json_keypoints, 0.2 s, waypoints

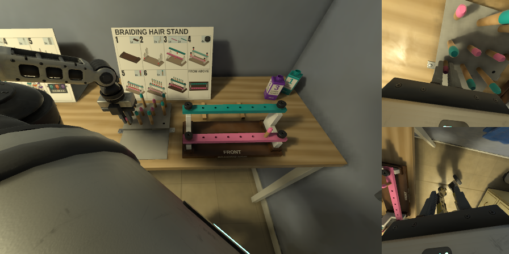R 326 -203 232, 0 0 -100, -47 -88 0, 42. L 247 473 43, 0 0 -100, 61 -79 0, 12. Base. Head 37 53. Camera 100 45 487, 49 37 -79, 60 -80 0
{"right": {"points": [326.0, -202.5, 351.6, 340.6, -175.3, 231.6, 311.4, -230.0, 231.7]}, "left": {"points": [247.1, 473.7, 162.9, 257.1, 460.7, 42.9, 237.3, 486.2, 42.8]}, "base": [0.0, 0.0, 0.000], "head": [0.645, 0.918]}

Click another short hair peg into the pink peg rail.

{"right": {"points": [325.9, -202.4, 351.6, 340.5, -175.3, 231.6, 311.3, -229.9, 231.7]}, "left": {"points": [246.9, 473.8, 162.7, 253.1, 465.7, 42.7, 240.9, 481.5, 42.7]}, "base": [0.0, 0.1, 0.000]}
